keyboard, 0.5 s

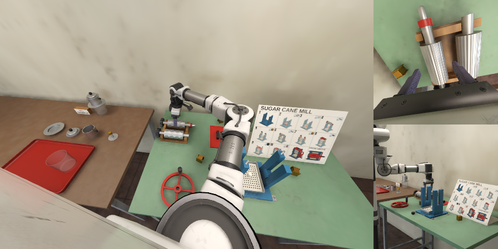R -66 584 585, -7 100 1, -13 0 -99, 79. Base. Camera 670, 0 73 68, 100 0 0

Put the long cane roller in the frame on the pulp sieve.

> f38
